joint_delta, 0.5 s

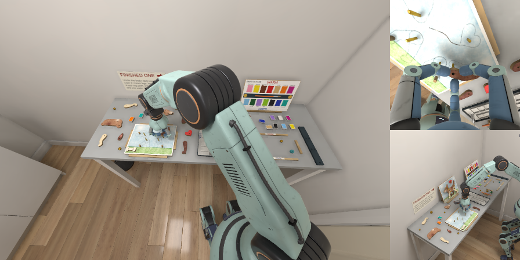R joints -29 40 81 -6 50 112, 489 284 46, 0 0 -100, 18 -98 0, 21, tips 0 -18 132, 16 8 133, -16 9 133. Torso joints 228. Base. Camera 46 195 665, 57 -12 -81, -21 -98 0

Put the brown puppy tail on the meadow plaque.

R501512501499487500484t500501499i497500498m503498498
